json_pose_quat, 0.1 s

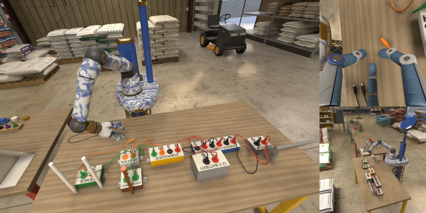R 409 -75 94, -39 58 -72, 54 -49 -69, 29, tips 0 -22 147, 19 11 147, -20 11 147. Base. Camera 1035 107 714, -80 8 -60, 14 99 -6
{"arm": {"position": [0.409, -0.075, 0.094], "rotation": [0.368, -0.859, -0.346, 0.077], "gripper": 0.029, "thumb": [0.000, -0.022, 0.147], "index": [0.019, 0.011, 0.147], "middle": [-0.020, 0.011, 0.147]}, "base": [0.000, 0.000, 0.000]}

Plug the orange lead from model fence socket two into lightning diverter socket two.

{"arm": {"position": [0.415, -0.042, 0.073], "rotation": [0.422, -0.855, -0.275, 0.121], "index": [0.020, 0.012, 0.147], "middle": [-0.019, 0.011, 0.146]}}
